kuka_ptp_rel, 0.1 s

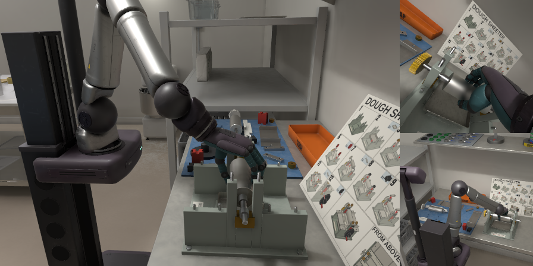R joints 19 19 -26 114 80 37 -104, 485 -228 107, 17 0 -99, 99 0 17, 43, tips 14 18 124, 21 75 125, 4 76 126, -12 76 122, -28 74 109. Torso joints 574. Base. Camera 450 -843 439, -9 94 -34, 100 8 -2

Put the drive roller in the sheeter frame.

PTP_REL {A1 0.34, A2 0.39, A3 0.26, A4 0.07, A5 1.02, A6 0.22, A7 -0.91}
GRIP(28.5)
